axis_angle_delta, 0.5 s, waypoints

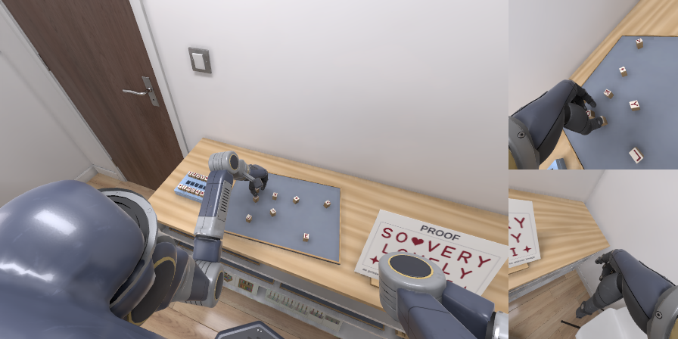R 334 -444 257, 0 0 -100, 68 -73 0, 72, tips 15 -12 123, 15 106 124, 6 44 75, -10 40 66, -22 39 60. L 511 279 75, -2 -10 -99, -98 18 0, 13, tips 15 -27 125, 15 -67 126, 6 -43 74, -10 -41 66, -22 -39 59. Base. Head 32 47. Camera 101 43 700, 58 36 -73, 53 -85 0

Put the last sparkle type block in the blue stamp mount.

right position: 0.0 0.0 0.0; gripper: 7.2; thumb: 0.0 0.0 0.0; index: 0.0 0.0 0.0; middle: 0.0 0.0 0.0; ring: 0.0 0.0 0.0; little: 0.0 0.1 0.1
left position: 6.9 -12.1 -1.0; rotation: 0.37 -0.13 -0.92 13.9; gripper: 1.2; thumb: 0.0 0.0 0.0; index: 0.0 0.0 0.0; middle: 0.0 0.0 0.0; ring: 0.0 0.0 -0.1; little: 0.0 0.0 0.0
base: 0.0 0.0 0.0
